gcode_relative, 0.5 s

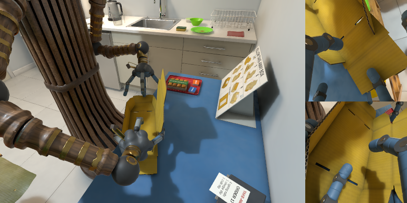R 539 -284 832, -28 85 -44, 95 31 0, 162, tips 0 -94 176, 45 0 179, 25 88 175, -23 0 178. L 420 -10 839, 29 -65 -70, -92 -40 0, 195, tips 0 110 178, 45 0 179, 0 -109 179, -45 0 178. Base. Camera 802 -721 1408, -33 71 -62, 92 39 -3

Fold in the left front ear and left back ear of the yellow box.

T1 G91 G1 X0.4 Y0.8 Z-1.1 A-0.3 B0.8 C-0.1 S141.9
T1 M100 (thumb) 0.0 14.2 6.2
T1 M100 (middle) 1.8 -1.7 -1.2
T1 M100 (ring) -5.3 1.0 2.6
T2 G91 G1 X0.9 Y0.2 Z0.3
